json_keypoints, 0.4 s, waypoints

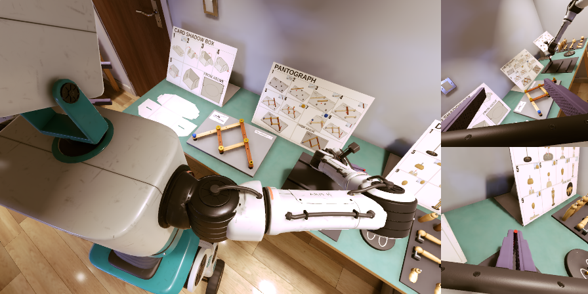R 468 -667 85, 37 -73 -57, -88 -47 2, 6. L 355 251 393, 49 -85 -19, -85 -42 -32, 128. Base. Camera -57 -305 835, 52 22 -82, 32 -95 -4
{"right": {"points": [422.8, -579.3, 153.3, 479.2, -660.9, 84.4, 456.3, -673.0, 85.0]}, "left": {"points": [296.2, 352.7, 415.1, 292.3, 219.5, 369.2, 418.0, 281.8, 416.1]}, "base": [0.0, 0.0, 0.000]}

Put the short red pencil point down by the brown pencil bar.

{"right": {"points": [422.8, -574.0, 217.0, 476.7, -656.9, 148.4, 459.1, -666.3, 148.7]}, "left": {"points": [295.9, 352.5, 415.0, 292.4, 219.2, 369.1, 418.0, 281.9, 416.1]}}
